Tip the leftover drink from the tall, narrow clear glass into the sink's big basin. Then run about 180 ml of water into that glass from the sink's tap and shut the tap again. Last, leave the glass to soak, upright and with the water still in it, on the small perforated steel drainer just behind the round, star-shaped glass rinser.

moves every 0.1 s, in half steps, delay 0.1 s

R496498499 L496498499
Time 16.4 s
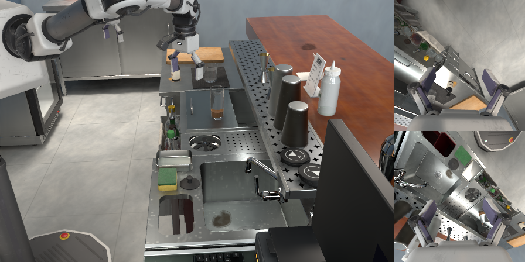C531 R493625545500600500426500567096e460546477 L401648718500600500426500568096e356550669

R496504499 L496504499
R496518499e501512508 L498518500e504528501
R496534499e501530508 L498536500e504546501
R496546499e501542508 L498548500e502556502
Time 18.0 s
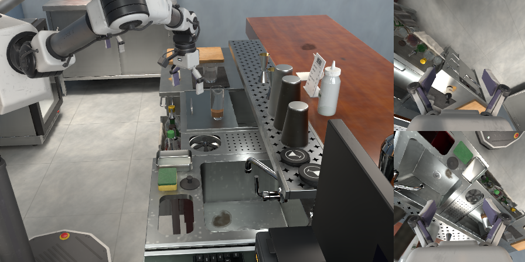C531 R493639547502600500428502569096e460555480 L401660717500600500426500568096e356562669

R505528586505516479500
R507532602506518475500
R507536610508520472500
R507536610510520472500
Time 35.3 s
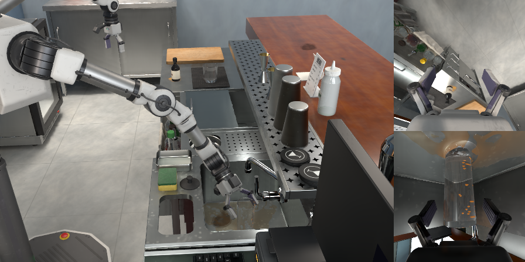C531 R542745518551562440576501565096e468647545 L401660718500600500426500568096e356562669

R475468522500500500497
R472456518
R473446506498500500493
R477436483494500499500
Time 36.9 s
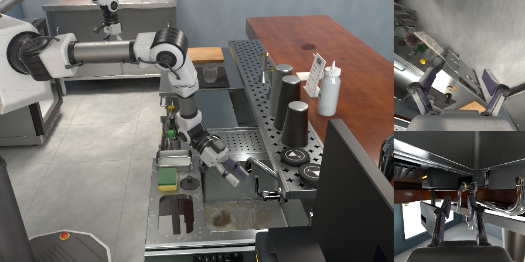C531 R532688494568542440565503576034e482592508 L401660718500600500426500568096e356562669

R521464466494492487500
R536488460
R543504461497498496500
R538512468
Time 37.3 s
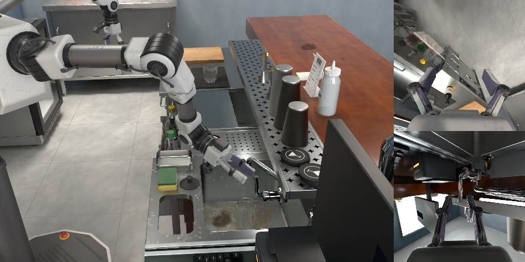C531 R537683488574535442562500579032e479591494 L401660718500600500426500568096e356562669

R528510473
R518504483
R508502489
hold
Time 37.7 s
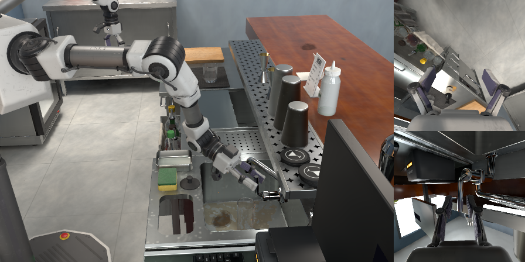C531 R543686483574534443561500579032e479594495 L401660718500600500426500568096e356562669

hold
hold
R498496486
R498496474
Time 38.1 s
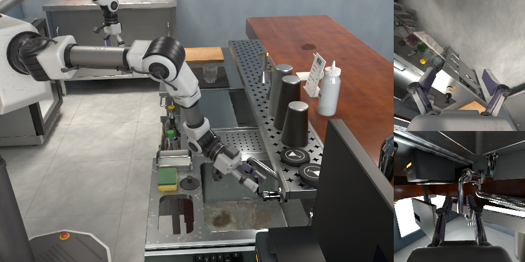C531 R544686483574534443561500579032e479594495 L401660718500600500426500568096e356562669

R499496464
R498496460
R496496462
R495496470
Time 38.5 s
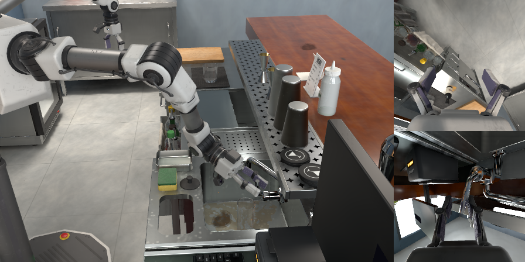C531 R544686476574535443561500579033e477595488 L401660718500600500426500568096e355562669

R495496481 L496498499
hold
hold
hold
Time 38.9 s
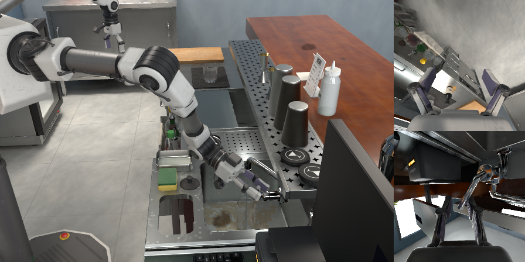C531 R544686473574534443561500579033e475596483 L401660718500600500426500568096e355562669

hold
hold
R494496499
hold
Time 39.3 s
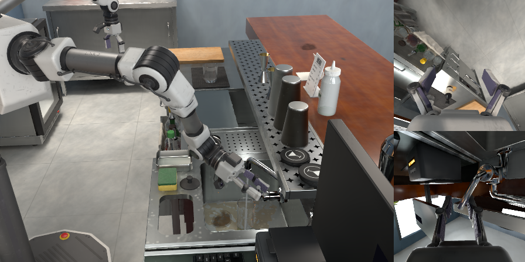C531 R544686473574534443561500579033e475596483 L401660718500600500426500568096e355562669

hold
hold
hold
hold
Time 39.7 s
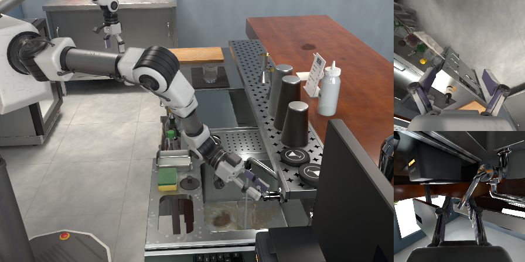C531 R544686473574534443561500579033e475596483 L401660718500600500426500568096e355562669

hold
hold
hold
hold
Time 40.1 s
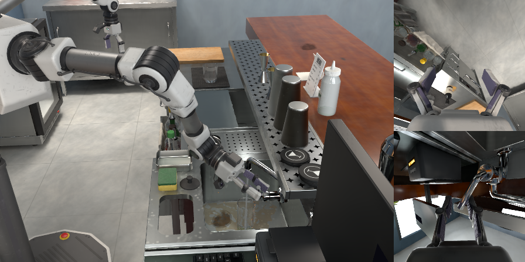C531 R544686473574534443561500579033e475596483 L401660718500600500426500568096e355562669

hold
hold
hold
hold
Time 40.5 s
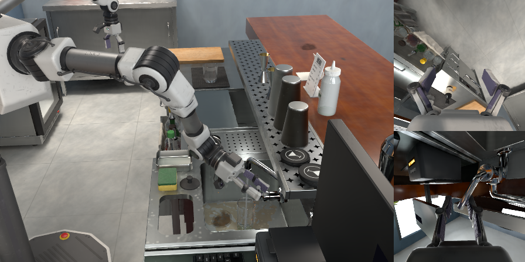C531 R544686473574534443561500579033e475596483 L401660718500600500426500568096e355562669

hold
hold
hold
hold
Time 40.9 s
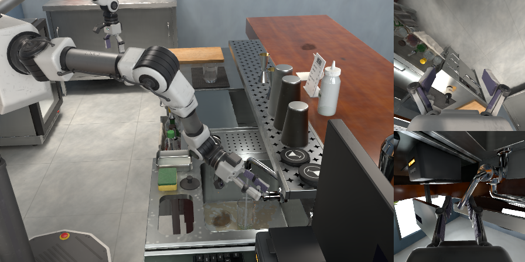C531 R544686473574534443561500579033e475596483 L401660718500600500426500568096e355562669

hold
hold
hold
hold
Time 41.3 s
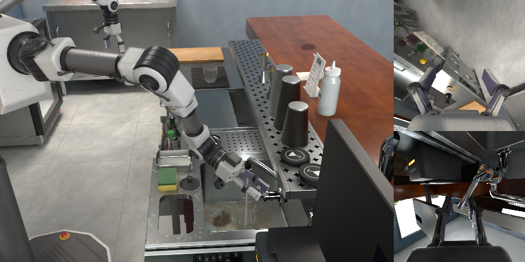C531 R544686473574534443561500579033e475596483 L401660718500600500426500568096e355562669

hold
hold
hold
hold
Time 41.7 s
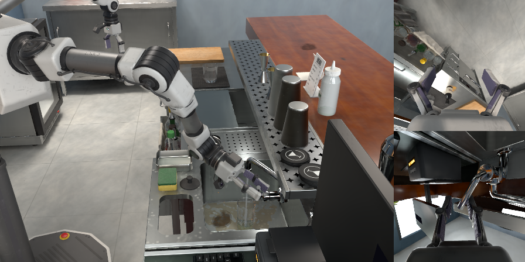C531 R544686473574534443561500579033e475596483 L401660718500600500426500568096e355562669

hold
hold
hold
hold
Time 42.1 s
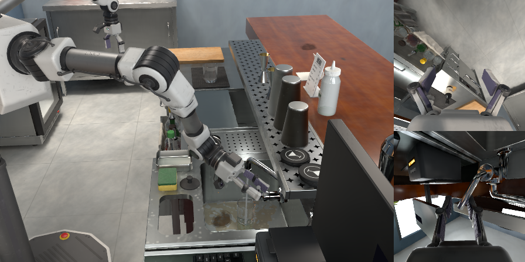C531 R544686473574534443561500579033e475596483 L401660718500600500426500568096e355562669

hold
hold
hold
hold
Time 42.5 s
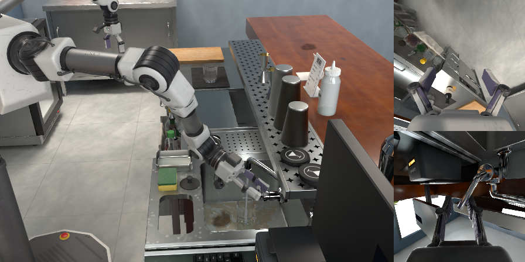C531 R544686473574534443561500579033e475596483 L401660718500600500426500568096e355562669

R494496501
R495496507
R494496527
R493496550
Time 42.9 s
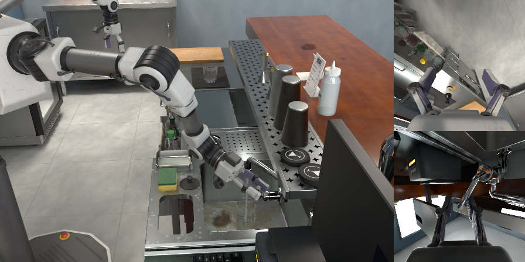C531 R544686474574534442561500579032e475596484 L401660718500600500426500568096e355562669

R495496557
R496498553
R498498543
R499498531 L500498498
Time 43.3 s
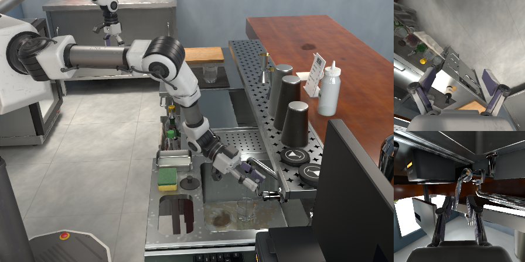C531 R543686484574534442561500579033e480594496 L401660718500600500426500568096e356562669

hold
R499498506 L498498498
hold
hold
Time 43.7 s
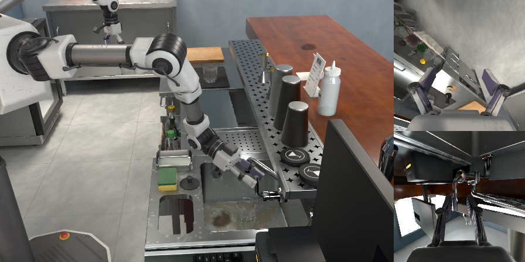C531 R543686487574534442561500579033e481593501 L401660718500600500426500568096e356562669

hold
R494494503
R484490504
R472488512
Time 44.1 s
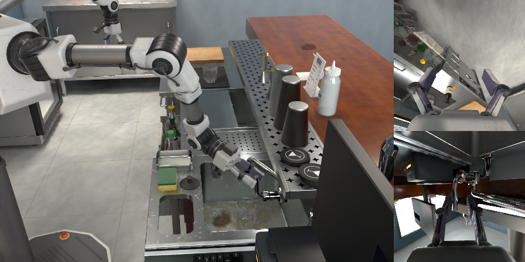C531 R543686487574534442561500579033e481593500 L401660718500600500426500568096e356562669

R458492518503502504509
R450508530506504511500
R447528540509506517522 L496498499
R452552554512506525500
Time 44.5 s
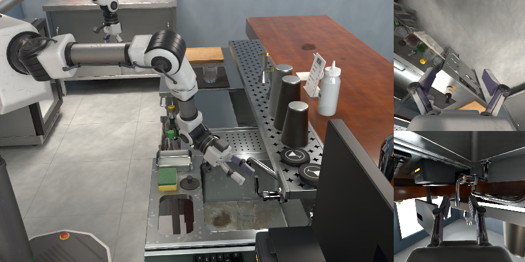C531 R536686491572538442562501578042e480591499 L401660718500600500426500568096e355562669

R457570565515508530515
R469580574519510530500
R481582574522512527515
R497582573526512526500
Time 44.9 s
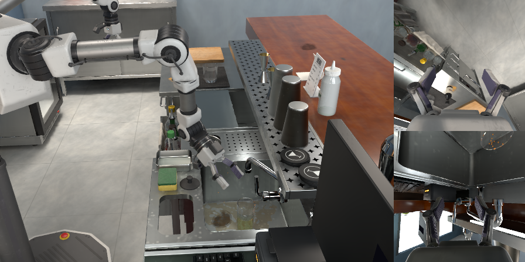C531 R528699504561556443566505575068e483592519 L401660718500600500426500568096e356562669

R511582575530512524513
R523580569529512518500
R527578561527512516505
R527566544520508513500
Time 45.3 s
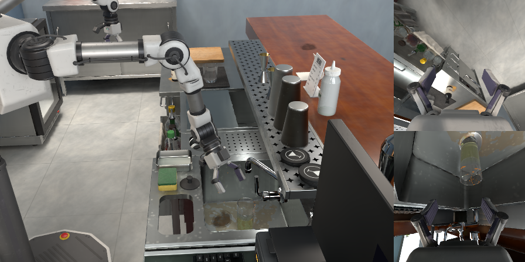C531 R530717519545574450572503570091e482602537 L401660718500600500426500568096e356562669

R522552527515506508500
R515534508
R508520497504500501500
hold
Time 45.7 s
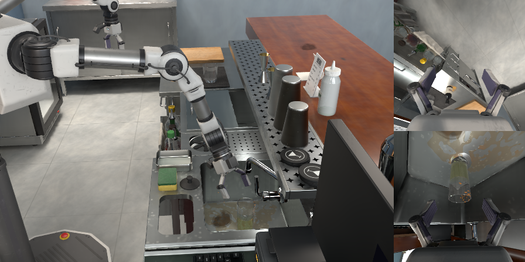C531 R535729525538581456575501566095e480614543 L401660718500600500426500568096e355562669

hold
hold
hold
hold
